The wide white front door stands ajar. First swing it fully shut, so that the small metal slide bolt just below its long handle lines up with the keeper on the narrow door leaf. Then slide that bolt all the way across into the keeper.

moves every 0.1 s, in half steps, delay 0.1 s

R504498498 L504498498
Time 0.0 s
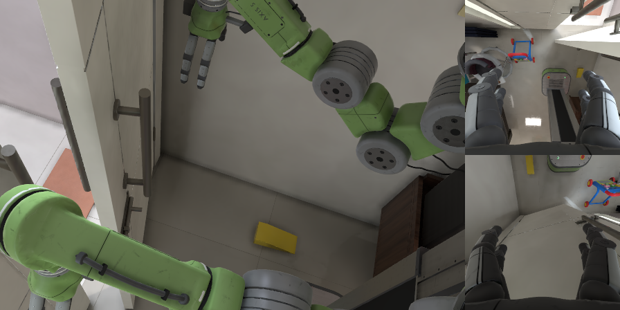C559 R513681420500600500470500404126t518426647i518574647m482574647r482426647e576645384 L465681296500600500529500596126t518574647i518426647m482426647r482574647e536645279

R504502498 L504502498
R501510499e496512502 L503510500e496512502
R501520499e494524503 L501522499e494524500
R501530499e496534502 L501532499e496534502
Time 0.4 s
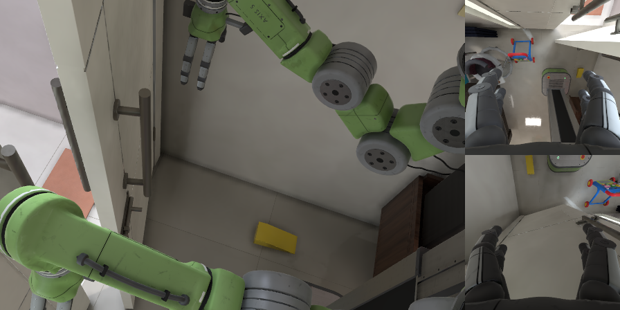C559 R513682420500600500470500404126t518426647i518574647m482574647r482426647e576646384 L465682296500600500530500596126t518574647i518426647m482426647r482574647e536645279

R501540499e496542502 L501540499e496542502
R503550500e497550500 L503548500e497550500
R504552498e497554500 L504552498e497552500
R504548498e496550502 L504548498e497550500
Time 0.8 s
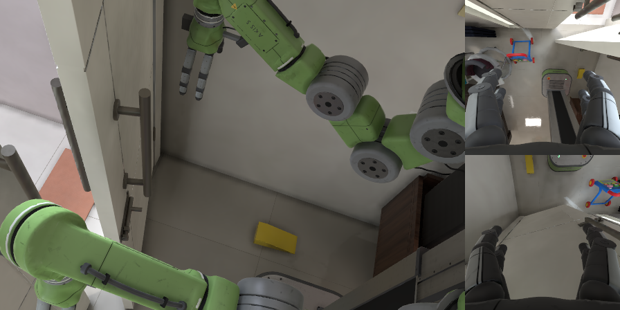C559 R513692420500600500470500404126t518426647i518574647m482574647r482426647e576655384 L465692296500600500530500596126t518574647i518426647m482426647r482574647e536654279

R503546497e496548502 L503544497e496548502
R501544499e496546502 L501544499e496546502
R501540499e496542502 L501540499e496542502
R503538500e496542502 L503538500e496542502
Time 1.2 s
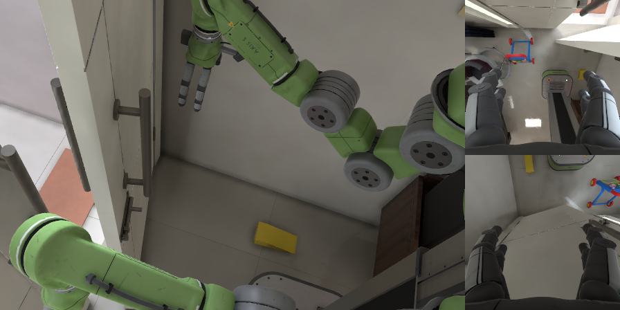C559 R513702420500600500470500404126t518426647i518574647m482574647r482426647e576666384 L465702295500600500530500596126t518574647i518426647m482426647r482574647e536665279

R504540498e496544502 L504540498e496544502
R503542497e497544500 L504542498e497544500
R501540499e496542502 L501540499e496542502
R503540500e496542502 L501540499e496542502
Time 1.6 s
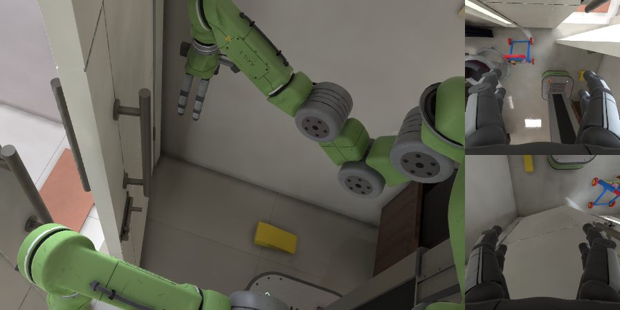C559 R513711420500600500470500404126t518426647i518574647m482574647r482426647e576675384 L465711296500600500530500596126t518574647i518426647m482426647r482574647e536674279

R503538500e496542502 L503540500e497540500
R503538497e497540500 L504538498e497540500
R503536497e497538500 L504536498e496538502
R503534500e496538502 L501534499e496538502
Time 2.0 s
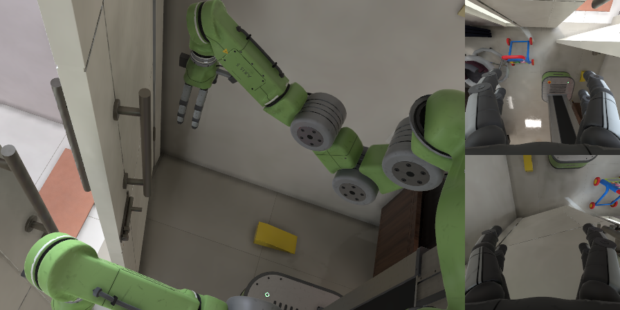C559 R513720420500600500470500404126t518426647i518574647m482574647r482426647e576684384 L465720296500600500530500596126t518574647i518426647m482426647r482574647e536683279

R503536500e496538502 L501536499e496538502
R501536499e496538502 L501536499e497538500
R501532499e497534500 L503532500e496536502
R503524497e496528502 L504524498e496528502
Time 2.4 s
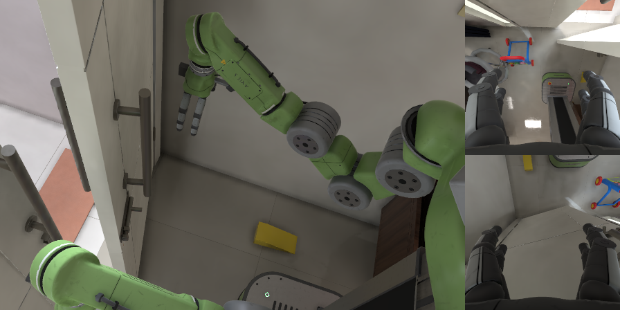C559 R513728420500600500470500404126t518426647i518574647m482574647r482426647e576692384 L465728295500600500530500596126t518574647i518426647m482426647r482574647e536691279

R504512498e496518502 L504512498e496516502
Re496506502 Le497506500
Re496502502 L501500499e494502500
hold
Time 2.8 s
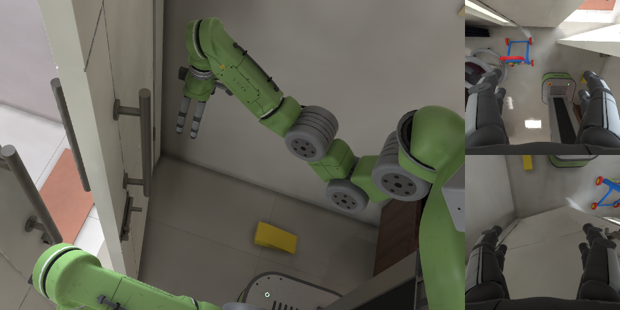C559 R513730420500600500470500404126t518426647i518574647m482574647r482426647e576695384 L465730295500600500530500596126t518574647i518426647m482426647r482574647e536694279

hold
hold
R503504494500500503500t500505500i500495500m500495500r500505500
R505510488502500507500t500510500i500490500m500490500r500510500
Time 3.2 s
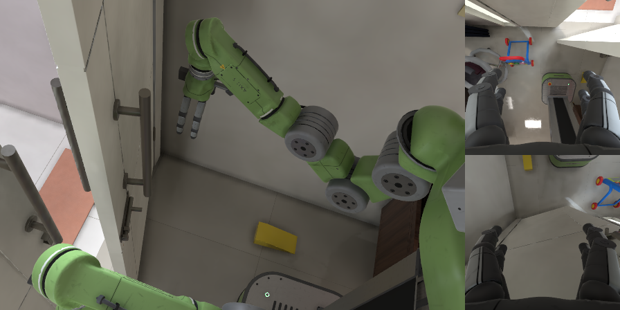C559 R513731420500600500470500404126t518426647i518573647m482573647r482427647e576696385 L465731295500600500530500596126t518574647i518426647m482426647r482574647e536695279

R510518480505500513500t500511500i500489500m500489500r500511500
R514526472508502515500t500510500i500489500m500489500r500511500
R514530467506502517500t500507500i500489500m500489500r500511500
R511532464505500518500t500505500i500489500m500489500r500511500
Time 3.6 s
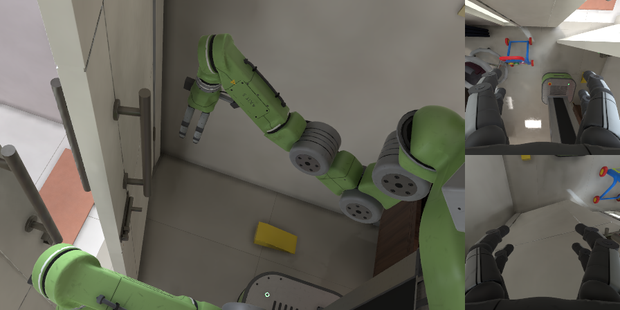C559 R515735415491599504470501405104t518440647i518560647m482560647r482440647e581705381 L465731295500600500530500596126t518574647i518426647m482426647r482574647e536695279

R510536463507500520500t500505500i500489500m500489500r500511500
R508538461508502521500t500506500i500489500m500489500r500511500
R507538460507502522500t500507500i500489500m500489500r500511500
R505540459507502522500t500508500i500489500m500489500r500511500
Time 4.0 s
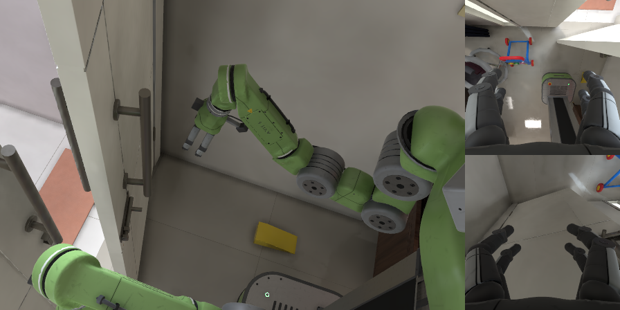C559 R516743407476597509469501405083t518447647i518546647m482546647r482454647e589722375 L465731295500600500530500596126t518574647i518426647m482426647r482574647e536695279

R502544456508502524500t500509500i500490500m500490500r500510500
R499548450510502528500t500509500i500495500m500495500r500505500
R495552444511500529500t500509500i500496500m500496500r500504500
R492556441511500532500t500509500
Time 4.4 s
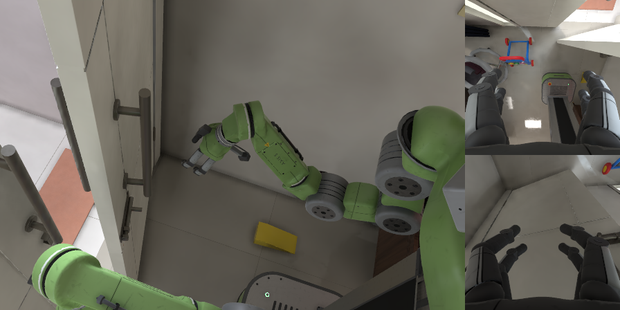C559 R515754398459590516467502406062t518458647i518536647m482536647r482464647e598740368 L465731295500600500530500596126t518574647i518426647m482426647r482574647e536695279

R489556444511502532500t500505499i500488498m500488498r500512498
R485552448510502531500t500501500i500499500m500499500r500501500
R481550450510502531500t500502500
R478550453510502531500
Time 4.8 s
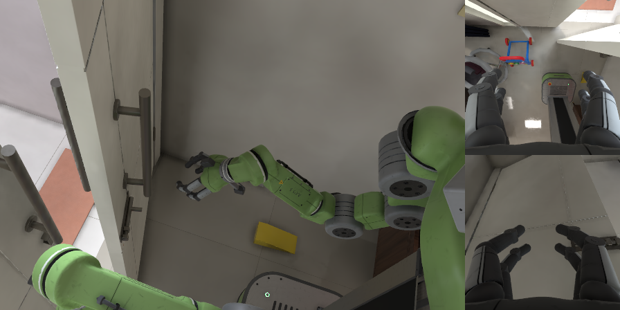C559 R511765386440577524466502406050t518464647i518530647m482530647r482470647e614754361 L465731295500600500530500596126t518574647i518426647m482426647r482574647e535695279

R474550454510502534500i500502500m500502500r500498500
R468550455511502535500 L503498500
R463550455513502533500
R457548455511502532500
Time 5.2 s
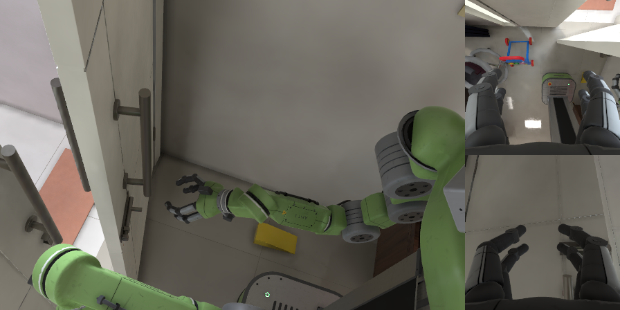C559 R505776376425559530463501407051t518466647i518534647m482534647r482466647e626759360 L465730295500600500530500596126t518574647i518426647m482426647r482574647e535695279

R450544460510500528500
R445540463510500525500
R441532470508500521500
R442524477505500515500
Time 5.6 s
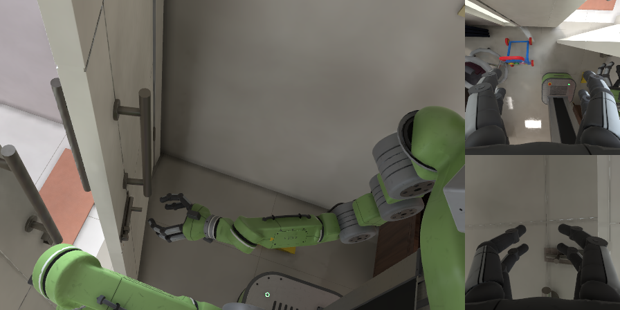C559 R494785368415541534463500407051t518466647i518534647m482534647r482466647e623762361 L465731295500600500530500596126t518574647i518426647m482426647r482574647e535695279

R447516487503500508500
R452508494503500506500
R456502501
R459500500
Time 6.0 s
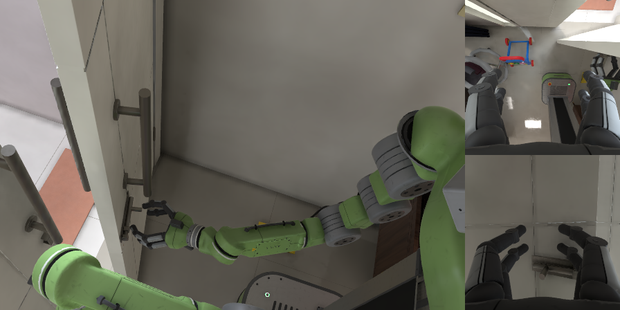C559 R482788365413534535463500407051t518466647i518534647m482534647r482466647e613763359 L465731295500600500530500596126t518574647i518426647m482426647r482574647e536695279

R458498502
R452498502
R444498505m500504501
R444498505
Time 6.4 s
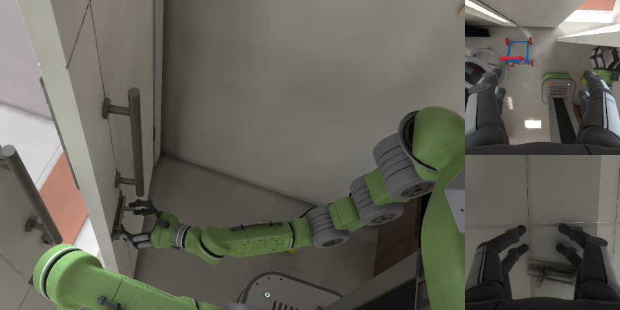C559 R473788365413534535463500407051t518466647i518534647m482531646r482466647e604762357 L465730295500600500530500596126t518574647i518426647m482426647r482574647e536695279

R444498505m500505501
R445498507m500505501
R444496508
R445498510
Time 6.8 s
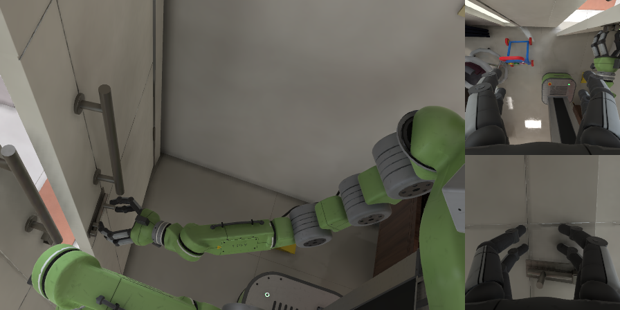C559 R460788366413534535462500407051t518466647i518534647m482533647r482466647e592759356 L465731295500600500530500596126t518574647i518426647m482426647r482574647e536695279

R447498511m500504501
R451498509
R457498509
R464498510m500501500
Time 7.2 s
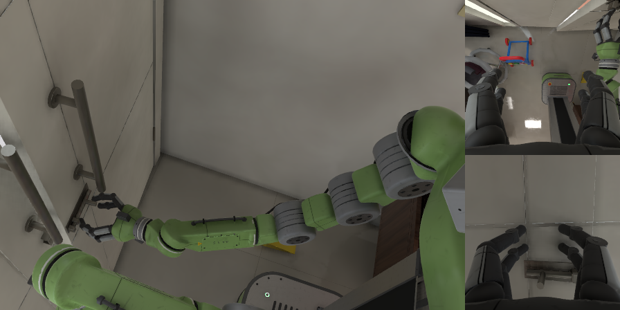C559 R448788368413534535462500407051t518466647i518534647m482536647r482466647e580755355 L465731295500600500530500596126t518574647i518426647m482426647r482574647e536695279

R471498508m500498499
R476498508
R480498507
R487498505m500499500
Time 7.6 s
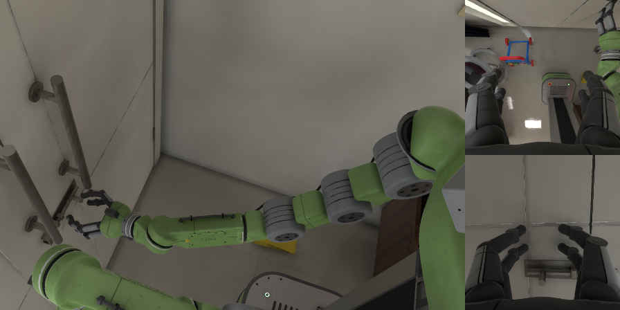C559 R441788370413534535462500407051t518466647i518534647m482535647r482466647e572750355 L465731295500600500530500596126t518574647i518426647m482426647r482574647e536695279

R494498503
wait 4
R501496501
hold
hold
